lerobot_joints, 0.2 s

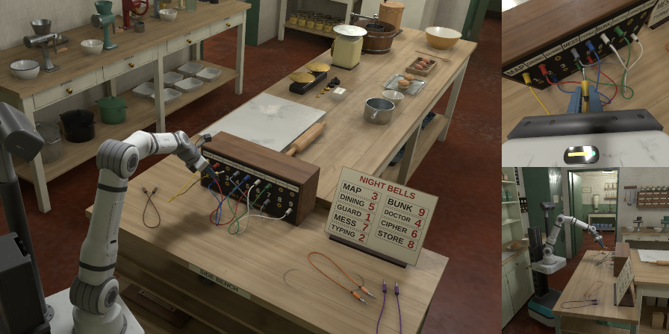R joints -32 20 96 -38 37 61, 646 264 202, 63 -4 -77, -8 -100 0, 13. Torso joints 390. Base. Camera -282 -1109 1297, 53 65 -54, 80 -60 6
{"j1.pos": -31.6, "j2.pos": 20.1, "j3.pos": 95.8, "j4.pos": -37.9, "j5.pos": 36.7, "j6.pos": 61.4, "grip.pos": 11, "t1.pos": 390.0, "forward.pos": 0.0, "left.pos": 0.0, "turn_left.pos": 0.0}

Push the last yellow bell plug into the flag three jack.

{"j1.pos": -28.7, "j2.pos": 22.3, "j3.pos": 93.0, "j4.pos": -24.1, "j5.pos": 29.0, "j6.pos": 36.4, "grip.pos": 0, "t1.pos": 389.9, "forward.pos": 0.0, "left.pos": 0.0, "turn_left.pos": 0.0}
